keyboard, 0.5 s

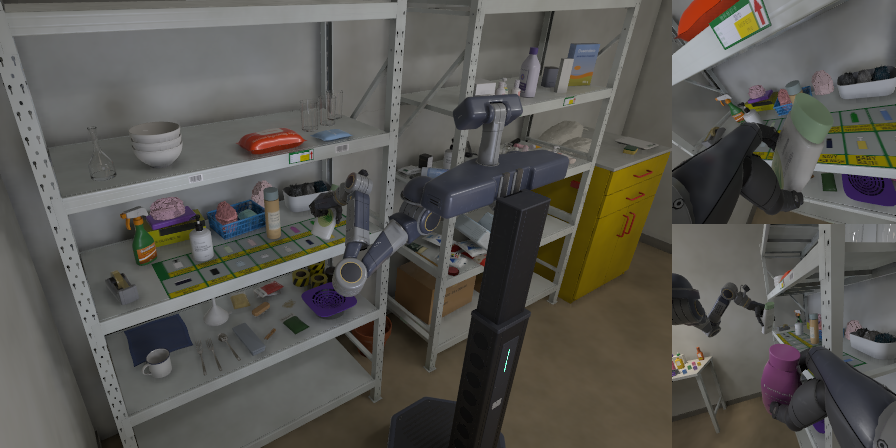R 411 780 1662, -26 61 -75, -94 -34 5, 29, tips 16 25 124, 24 69 125, 6 69 125, -10 43 56, -22 42 51. L -29 729 1428, -3 95 31, 89 17 -43, 63, tips 15 -8 125, 24 -86 125, 6 -86 125, -10 -42 56, -22 -42 51. Base. Camera 942, 0 47 88, 100 0 0

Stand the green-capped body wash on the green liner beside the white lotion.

R> a1 x15 L> a1 x15 B -3 143 0.0
